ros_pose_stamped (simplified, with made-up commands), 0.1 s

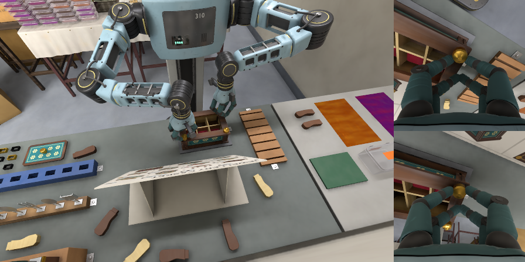R 430 -95 90, -9 -3 -100, 29 -96 0, 17, tips 18 -16 130, 19 17 130, -19 5 127, -19 -4 126. L 359 91 89, 10 3 -99, -42 91 -1, 15, tips 18 16 129, 19 -16 130, -19 -5 126, -19 5 126. Base. Camera 840 -119 691, -56 11 -82, 20 98 -1
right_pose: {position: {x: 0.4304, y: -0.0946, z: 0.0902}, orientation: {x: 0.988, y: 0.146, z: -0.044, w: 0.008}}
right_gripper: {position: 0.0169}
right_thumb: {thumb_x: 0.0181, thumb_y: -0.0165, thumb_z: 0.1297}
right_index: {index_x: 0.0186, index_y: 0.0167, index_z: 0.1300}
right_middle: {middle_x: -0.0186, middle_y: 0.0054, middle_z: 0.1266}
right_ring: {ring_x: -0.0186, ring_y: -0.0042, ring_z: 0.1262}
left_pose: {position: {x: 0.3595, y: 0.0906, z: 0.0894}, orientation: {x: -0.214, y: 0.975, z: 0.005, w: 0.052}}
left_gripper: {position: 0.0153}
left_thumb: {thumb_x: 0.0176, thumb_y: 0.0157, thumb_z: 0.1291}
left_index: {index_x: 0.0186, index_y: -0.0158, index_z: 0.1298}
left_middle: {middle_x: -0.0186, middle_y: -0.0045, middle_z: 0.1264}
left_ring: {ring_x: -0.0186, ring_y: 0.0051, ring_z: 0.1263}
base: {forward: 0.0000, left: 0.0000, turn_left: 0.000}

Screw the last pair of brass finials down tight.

right_pose: {position: {x: 0.4281, y: -0.0954, z: 0.0868}, orientation: {x: 0.989, y: 0.141, z: -0.050, w: 0.006}}
right_gripper: {position: 0.0019}
right_thumb: {thumb_x: 0.0188, thumb_y: 0.0110, thumb_z: 0.1159}
right_index: {index_x: 0.0186, index_y: -0.0244, index_z: 0.1032}
right_middle: {middle_x: -0.0186, middle_y: -0.0224, middle_z: 0.1067}
right_ring: {ring_x: -0.0186, ring_y: 0.0230, ring_z: 0.1064}
left_pose: {position: {x: 0.3555, y: 0.0895, z: 0.0870}, orientation: {x: -0.209, y: 0.977, z: 0.009, w: 0.049}}
left_gripper: {position: 0.0005}
left_thumb: {thumb_x: 0.0188, thumb_y: -0.0108, thumb_z: 0.1149}
left_index: {index_x: 0.0186, index_y: 0.0237, index_z: 0.1031}
left_middle: {middle_x: -0.0186, middle_y: 0.0231, middle_z: 0.1052}
left_ring: {ring_x: -0.0186, ring_y: -0.0225, ring_z: 0.1057}
base: {forward: -0.0001, left: -0.0002, turn_left: 0.000}
